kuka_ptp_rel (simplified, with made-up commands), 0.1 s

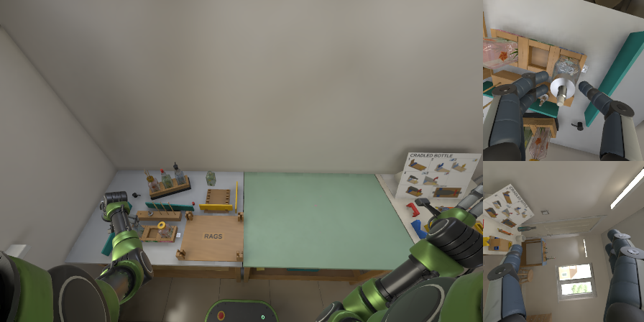R joints 53 -1 141 1 -88 0, 393 -623 581, 61 -79 4, -2 3 100, 126, tips 0 -75 146, 12 74 147, -12 74 147. L joints 38 20 64 -32 -70 -111, 469 575 137, 1 -11 -99, -17 98 -11, 46, tips 0 32 145, 12 -31 147, -12 -31 147. Torso joints 798. Base. Camera 112 3 1042, 66 2 -75, 3 -100 0

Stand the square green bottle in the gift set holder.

L: PTP_REL {A1 0.01, A2 -0.06, A3 0.47, A4 0.08, A5 -0.35, A6 -0.24}
L: GRIP(46.8)
